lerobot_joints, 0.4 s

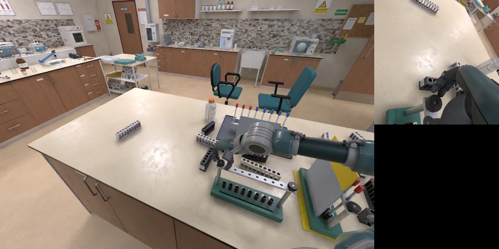R joints 57 101 -68 128 67 -46 34, 413 -358 186, -1 -1 -100, 100 7 -1, 41, tips 15 19 124, 24 74 125, 6 76 125, -10 40 63, -21 38 57. Torso joints 900. Base. Head -29 35. Camera 128 -48 658, 71 -39 -58, -48 -88 0
{"j1.pos": 56.7, "j2.pos": 101.0, "j3.pos": -68.1, "j4.pos": 127.8, "j5.pos": 67.3, "j6.pos": -45.8, "j7.pos": 34.2, "grip.pos": 43, "thumb_x.pos": 14.7, "thumb_y.pos": 19.0, "thumb_z.pos": 124.4, "index_x.pos": 24.3, "index_y.pos": 74.4, "index_z.pos": 125.2, "middle_x.pos": 6.4, "middle_y.pos": 75.6, "middle_z.pos": 125.4, "ring_x.pos": -9.9, "ring_y.pos": 40.4, "ring_z.pos": 63.3, "little_x.pos": -21.3, "little_y.pos": 38.5, "little_z.pos": 56.7, "t1.pos": 900.1, "forward.pos": 0.0, "left.pos": 0.0, "turn_left.pos": 0.0, "pan.pos": -28.6, "tilt.pos": 35.5}

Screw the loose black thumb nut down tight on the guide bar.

{"j1.pos": 56.4, "j2.pos": 99.4, "j3.pos": -66.9, "j4.pos": 116.4, "j5.pos": 105.0, "j6.pos": -44.3, "j7.pos": -25.5, "grip.pos": 42, "thumb_x.pos": 14.8, "thumb_y.pos": 19.0, "thumb_z.pos": 124.5, "index_x.pos": 24.3, "index_y.pos": 74.5, "index_z.pos": 125.2, "middle_x.pos": 6.4, "middle_y.pos": 75.4, "middle_z.pos": 125.4, "ring_x.pos": -9.9, "ring_y.pos": 40.5, "ring_z.pos": 66.2, "little_x.pos": -21.3, "little_y.pos": 39.5, "little_z.pos": 59.7, "t1.pos": 900.1, "forward.pos": 0.0, "left.pos": -0.1, "turn_left.pos": 0.0, "pan.pos": -28.5, "tilt.pos": 35.4}
